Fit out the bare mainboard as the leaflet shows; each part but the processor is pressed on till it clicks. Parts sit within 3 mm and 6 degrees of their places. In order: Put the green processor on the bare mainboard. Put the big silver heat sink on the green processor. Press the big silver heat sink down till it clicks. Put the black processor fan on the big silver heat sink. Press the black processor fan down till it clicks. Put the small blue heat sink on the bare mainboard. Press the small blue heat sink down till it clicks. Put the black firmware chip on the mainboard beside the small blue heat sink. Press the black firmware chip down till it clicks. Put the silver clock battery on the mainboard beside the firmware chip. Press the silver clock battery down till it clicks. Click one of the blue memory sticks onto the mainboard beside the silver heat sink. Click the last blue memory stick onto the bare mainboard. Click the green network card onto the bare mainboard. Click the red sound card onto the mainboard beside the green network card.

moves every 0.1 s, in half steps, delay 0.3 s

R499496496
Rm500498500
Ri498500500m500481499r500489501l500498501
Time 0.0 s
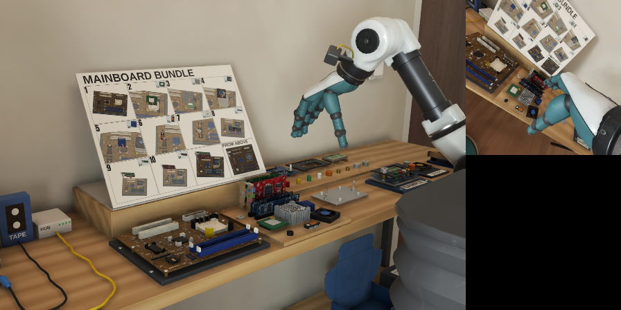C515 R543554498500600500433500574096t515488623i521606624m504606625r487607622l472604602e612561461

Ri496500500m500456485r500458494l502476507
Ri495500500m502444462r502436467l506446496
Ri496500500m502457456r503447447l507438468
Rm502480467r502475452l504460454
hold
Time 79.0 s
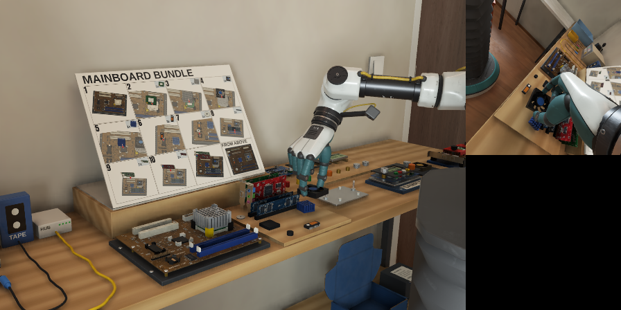C515 R540582514500600500427500431029t515516624i515576625m506544565r490541558l479541553e625529496

hold
Rr500502499
hold
B502503500
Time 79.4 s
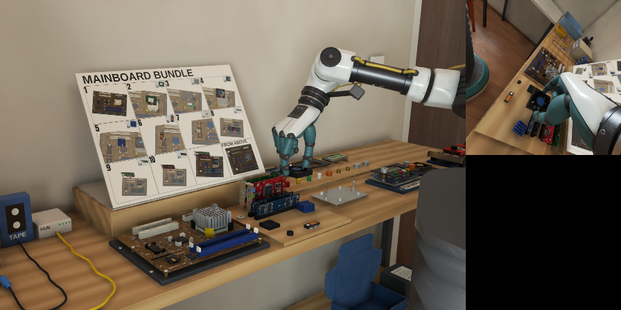C515 R534576514500600500423500437029t515516624i515576625m506545563r490542556l478542551e622531496

B507513500
B515527500
B522540500
B526547500
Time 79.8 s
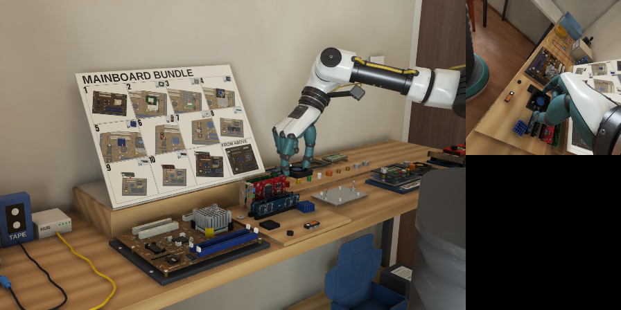C515 R534576514499600500423499437029t515516624i515576625m506545563r490543556l478542551e620531494

B527549501
B525545501
B521537500
B513523500
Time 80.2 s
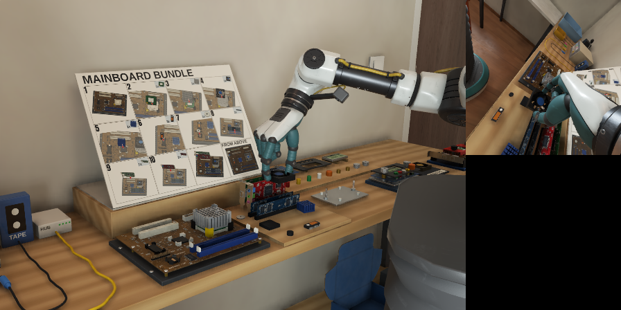C515 R517575500500600500423500436029t515516624i515576625m506545563r490543556l478542551e603531481

B505510500
hold
hold
hold
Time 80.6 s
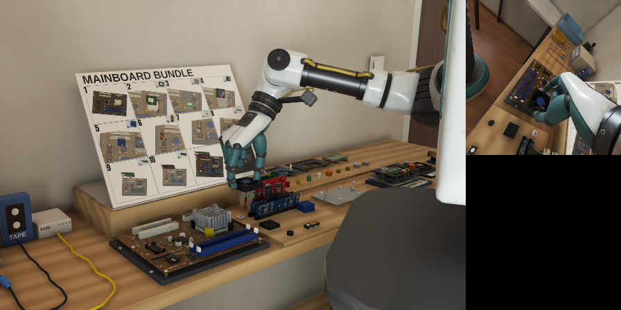C515 R504576491500600500423500436029t515516624i515576625m506545563r490544556l478542551e593530473

R493496492500502500500t502516498
R492494490
hold
hold
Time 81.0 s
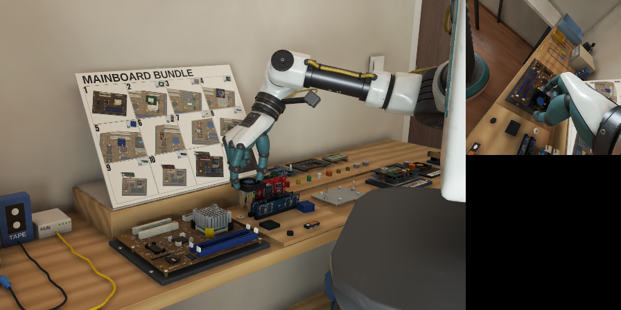C515 R507576492499600499423499437029t515516624i515576625m506545563r490544556l478542551e594531473

hold
hold
hold
R480504499
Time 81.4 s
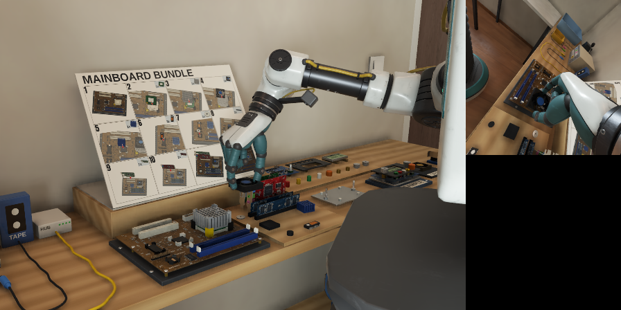C515 R506576491500600500422499437029t516516625i515576625m506545563r490544556l478542551e594530473

R459512498
R435522498502502499500
R427528498
R434532498
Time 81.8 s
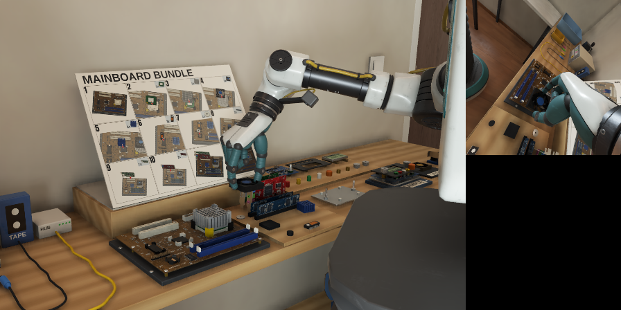C515 R504577491499600499422499437029t516516625i515576625m506545563r490544556l478542550e588536471

R453532498
R476528498
R492520496502500499500
R501510497
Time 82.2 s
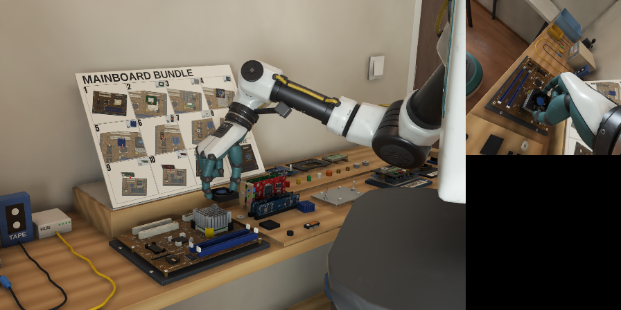C515 R492582492500600500422500438029t516516625i515576625m506545563r490544556l478542550e573546464

hold
hold
hold
hold
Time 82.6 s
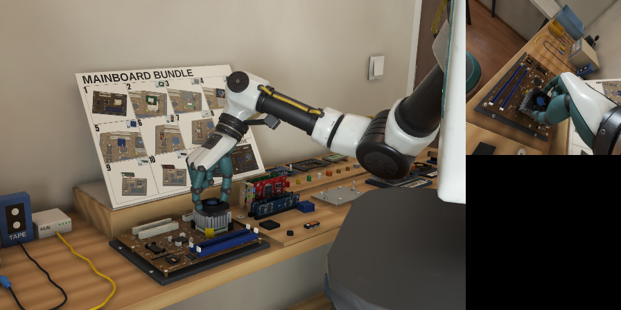C515 R489587492500600501422501438029t516516625i515576625m506545563r490544556l478542550e568549461

hold
hold
R501496496
hold
hold
R501496497
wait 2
R502498499502498499500
R502500499
R500500500
R499502498
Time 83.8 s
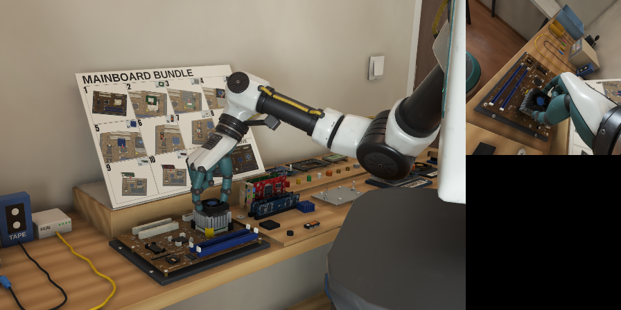C515 R489587492501600501422501437029t516516625i515576625m506545563r490544556l478542550e568549461

R501502497
R501502497
hold
hold
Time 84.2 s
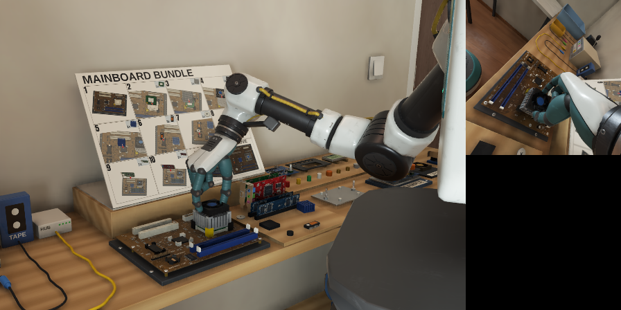C515 R488589492501600501422501437029t516516625i515576625m506545563r490544556l478542550e567550461

R501496497
hold
Rt500512498i501489499
Rt500504500i500496500
Rt500499500i500501500
Rt500496500i500503500
Rt500495500i500504500
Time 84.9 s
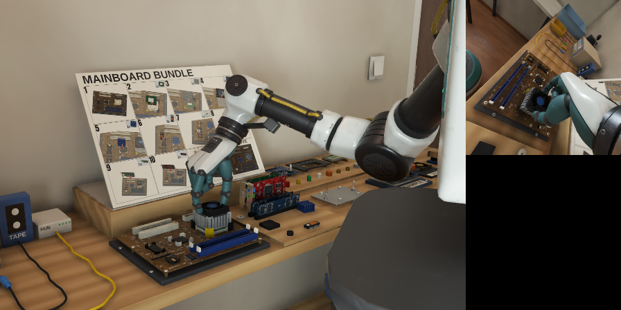C515 R488589492501600501422501437029t516516625i515576625m506545563r490544556l478542550e567550461

hold
Rt500498500m500499503r500498502l500499502
Ri500501500m500499506r500499504l500499503
Rm500500507r500498507l501498506
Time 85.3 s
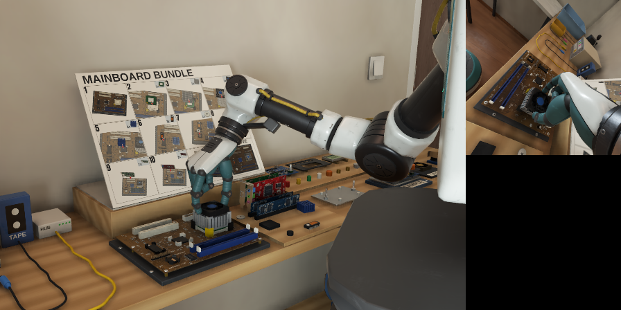C515 R488589492501600501422501437035t515512625i515580626m506545563r490544556l478542550e567550461

R501488497t500501500m500500506l501499504
R501480497m500500506r500500504
R504476499r500500502l500500502
R507480502499500503500r500500502
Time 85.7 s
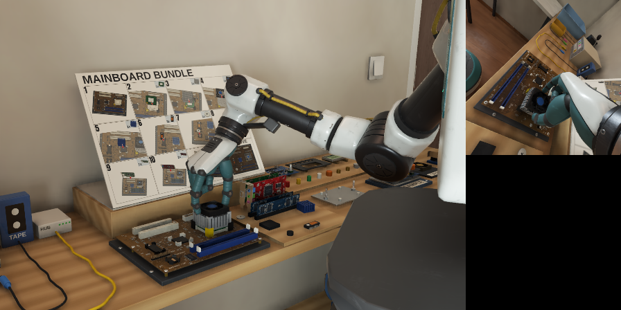C515 R488589492501600501422501437036t515511625i515581626m506544568r490542559l478540554e567550461

R519486510498500505500
R531492521494500506500r500500502l500500502
R536496523492500507500r500499501
R533498520494500506500
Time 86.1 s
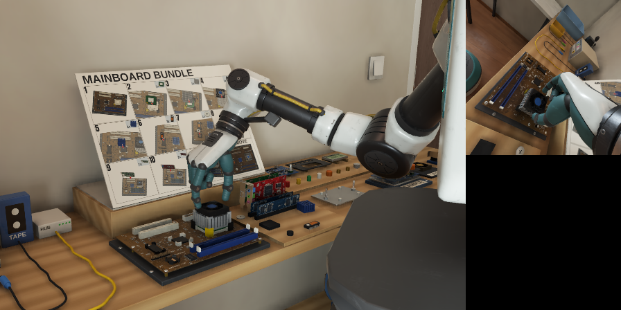C515 R489586492500600501422501437036t515512625i515581626m506544574r490541564l478540557e568548462

R521504512498500505500r500499501l501499501
R510508505499500503500
R504512501
R501512497
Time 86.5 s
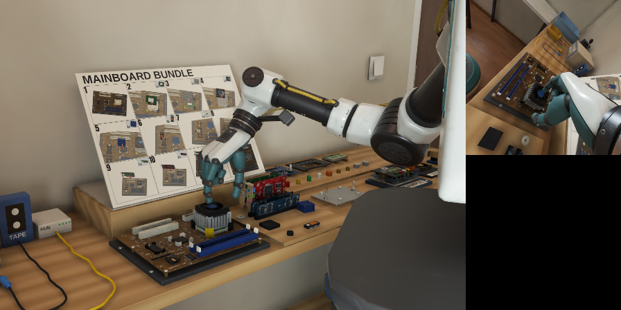C515 R496585497495600497422494437036t515512625i515581626m506544574r490540565l478540559e577543467

R501514497i500501500
R502518499
R502524499
R502528499i500501500
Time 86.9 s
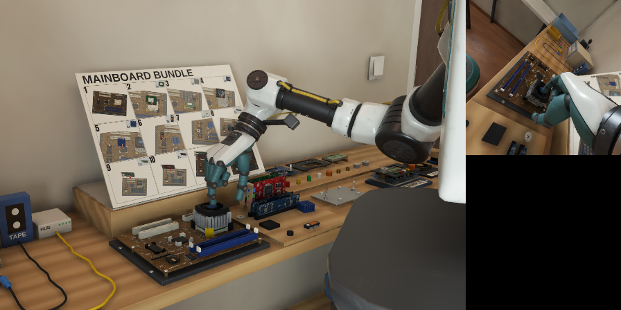C515 R496587497494600496423493437036t515512625i515581625m506544574r490540566l479539560e577544467

R502532499
R502538499
hold
Ri500500502
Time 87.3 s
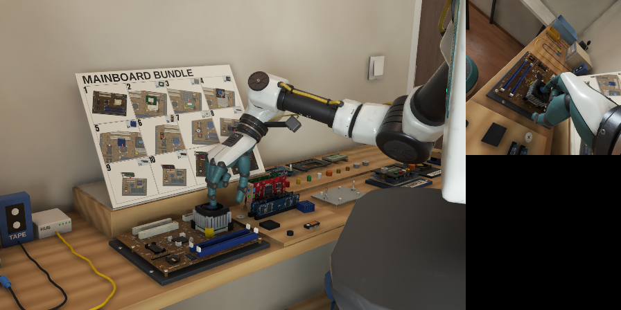C515 R496588497492600495423491437036t515512625i515582625m506544574r490540566l479539560e577544467

hold
hold
R513498506502502495500t500504500i500495502
R529466515503502497500i500495501
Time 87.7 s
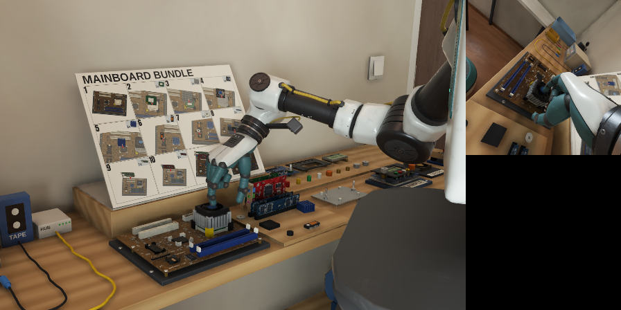C515 R496588498490599494423489437036t515512625i515582624m506544574r490540566l479539560e576544467

R557460535505506496500t500504500i501494500
R587472547505510496500t499504499i500495499
R608496557504512494500t499500500i500499500
R611508562504512492500t500503499i500495499r500500499l500500499
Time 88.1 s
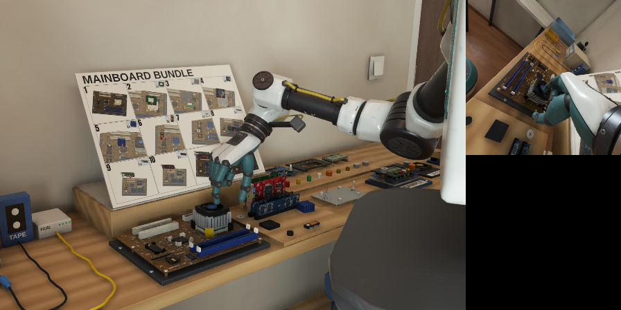C515 R500585500490599494423489438031t515515625i515578626m506544574r490540566l479539560e584538471

R610516565504514492500t500502500i500499500r499500500l500501500
R608520563504514492500t500505499i500495499r500500499l500500499
R597526559504512492500t500499500i500501500r500500501l500500501
R584530551504510494500t500505500i500495500r500500499l500500499
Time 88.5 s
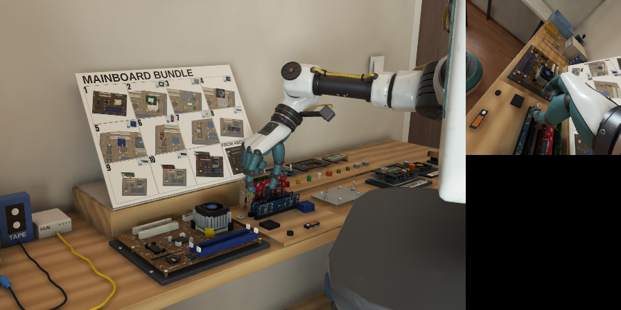C515 R521585513494600497417494444026t515518624i515574625m506544574r490540566l479539559e599522475

R556534531503508497500t500499501i500502501r500500501l500500501
R531534515
R509522501
Rt500499500
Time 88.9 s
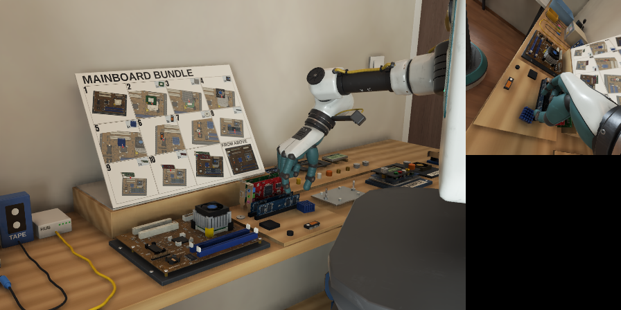C515 R540591525498600500413498451022t515521624i515572625m506544574r490540566l479539559e602518476

hold
R500496494
hold
hold
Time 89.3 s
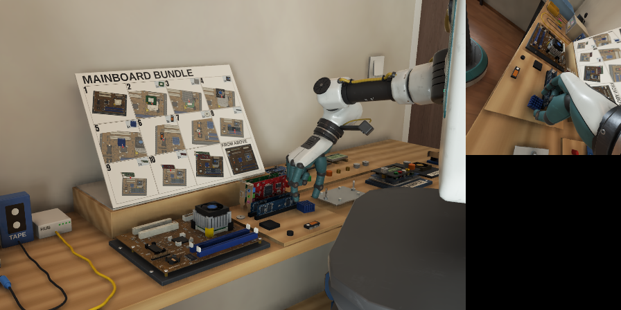C515 R542595526498600500412499452025t515519625i515574626m506544574r490540567l479539560e601521475

R501508496499502498500
R502520495499504498500
R502524495
R501516497
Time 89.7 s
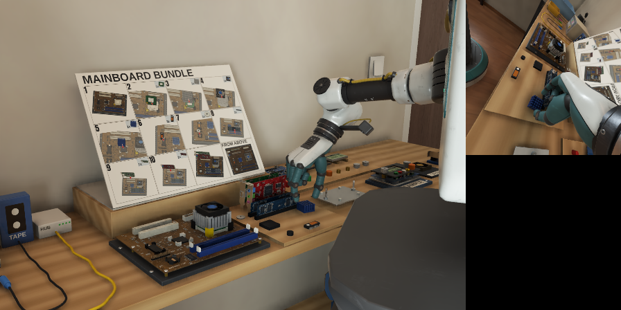C515 R542596526499600500412499452025t515519625i515574626m506544574r490540567l479539560e601522475

R499508496
hold
hold
hold
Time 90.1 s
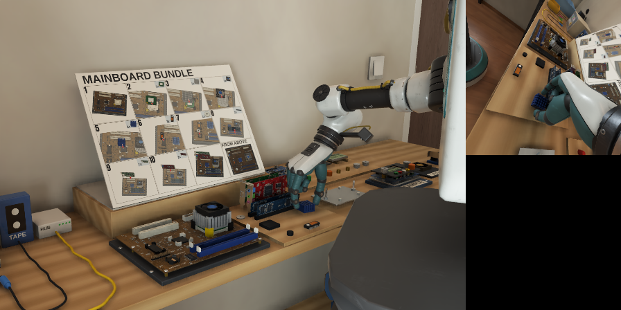C515 R543600526499600500411499454025t515519625i515574626m506544574r490540567l479539560e599525474

R501496497t500506500i500494500
hold
Ri500493500
R501496496t500505500i500493500
Rt500505500i500493500
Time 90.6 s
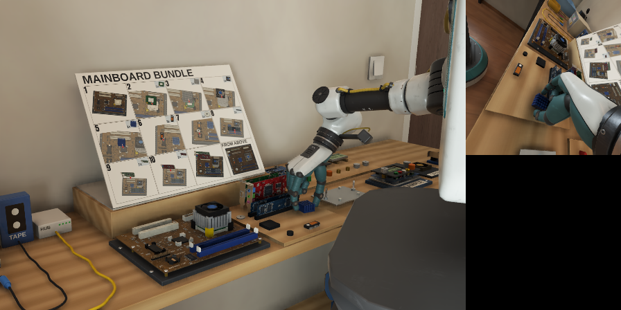C515 R543601526499600500411499454021t515522625i515572626m506544574r490540567l479539560e599526474

Rt500502499i500496499r500500499l500500499
Rt501507498i501492497m500500499r500500498l500500498
Rt501513496i502487495m500500497r500500497l501500497
R501488496t502516496i502486496r500500497
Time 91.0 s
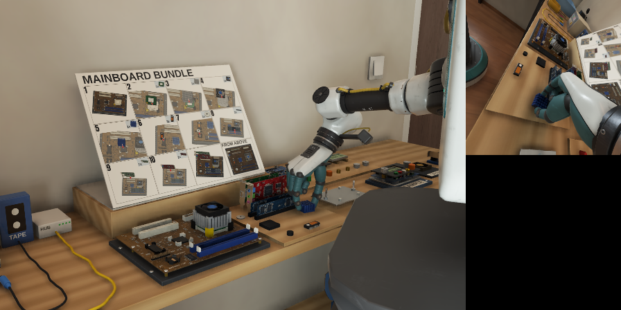C515 R543601526499600500411499454015t515525625i515567627m506544574r490540567l479539560e599525474

R501474496m500500497r500500497l501501497
R496454495500502500500m500500497r500500497
R487434488500506500500m500500497r500500497l501500498
R476432481500510500500m500500497r500500497l500500498
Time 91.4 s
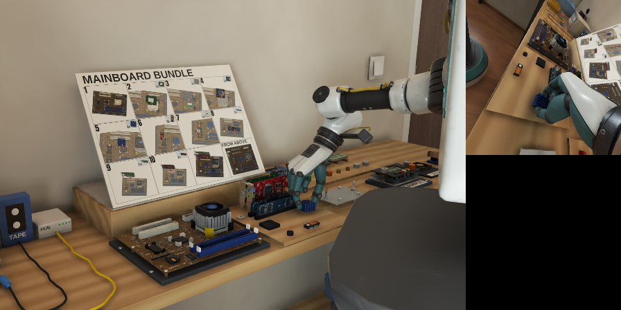C515 R543599526499600500411499454014t515526624i515566625m506544571r490540563l479539557e600523474

R470452475500514500500
R469472473500516500500m500500497r500500497l500500498
R469478473500518500500
R470476475498518501500i502486496m500500497r500501498l500501498
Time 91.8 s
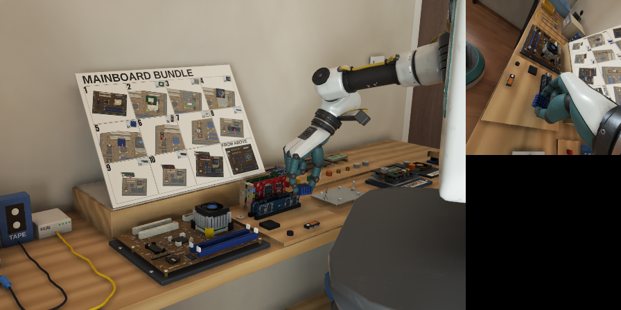C515 R538588523500600500409500459014t515526624i515566625m507544567r491540560l479540554e604508478

R475480477498514501500e448412514
R481486483500510500500e445430511
Rt501514497m500501498r499501499l500501499e468466505
hold
